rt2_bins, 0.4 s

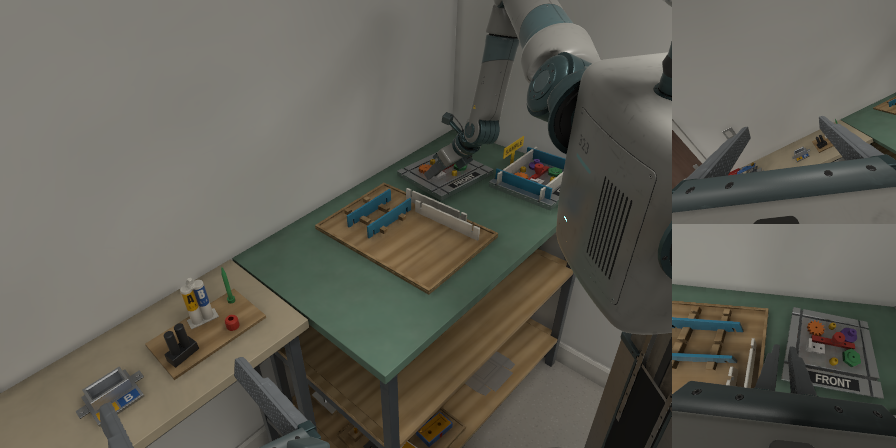R 183 -768 90, 36 -54 -76, -82 -57 1, 17. L 651 225 469, 57 -82 -7, -79 -53 -30, 128. Base. Camera 473 556 901, 1 -81 -59, -99 6 -9

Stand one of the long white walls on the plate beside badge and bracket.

0 136 168 118 111 116 141 221 128 128 128 128 128 128 0 128 128 128
